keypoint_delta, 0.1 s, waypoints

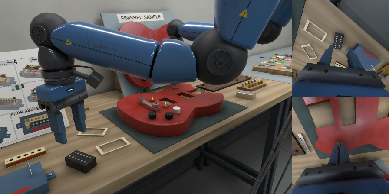R 120 262 890, 0 100 0, -81 0 -58, 9. L -188 237 427, 0 100 0, -50 0 -86, 48. Base. Camera 340, -2 35 94, 100 5 0

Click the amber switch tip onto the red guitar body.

R500504500493499495507499505 L499501500 B500500500
